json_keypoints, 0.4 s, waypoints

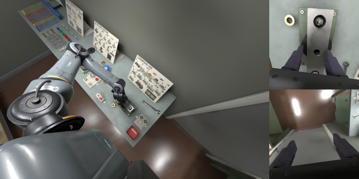R 355 -504 611, 0 0 -100, 0 100 0, 94. L 261 252 119, 0 0 -100, 99 -13 1, 55. Base. Head 45 69. Camera 200 39 931, 26 26 -93, 71 -71 0
{"right": {"points": [355.3, -504.1, 731.1, 355.4, -561.0, 611.1, 355.5, -447.0, 611.1]}, "left": {"points": [260.0, 252.0, 239.2, 297.6, 246.9, 119.4, 223.6, 256.9, 119.0]}, "base": [0.0, 0.0, 0.000], "head": [0.784, 1.200]}

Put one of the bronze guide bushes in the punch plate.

{"right": {"points": [355.1, -503.8, 730.9, 355.1, -560.8, 610.9, 355.2, -446.8, 610.9]}, "left": {"points": [219.1, 285.1, 243.2, 245.5, 263.4, 123.4, 193.5, 306.0, 123.1]}, "base": [-0.1, 0.0, 0.000], "head": [0.781, 1.200]}
